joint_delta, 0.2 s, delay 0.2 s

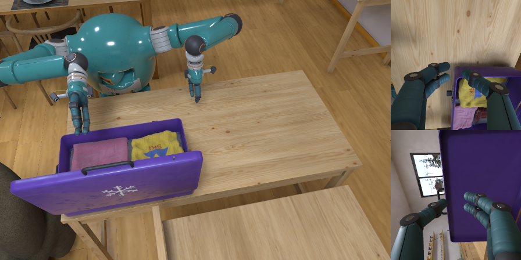R joints 139 60 -72 104 -139 82 77, 676 -88 403, 98 -1 -21, -21 0 -98, 29, tips 0 -24 145, 12 23 147, -12 22 147. L joints 145 101 -87 119 -68 98 49, 432 317 202, 10 0 -99, 99 0 10, 21, tips 0 20 145, 12 -18 147, -12 -18 147. Torso joints 327. Base. Camera 1285 121 1097, -60 14 -79, 21 98 1

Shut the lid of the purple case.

R517426499371491464459499t500501500i500499500m500500500 L500500500500500500500501t500500500i500500500m500500500
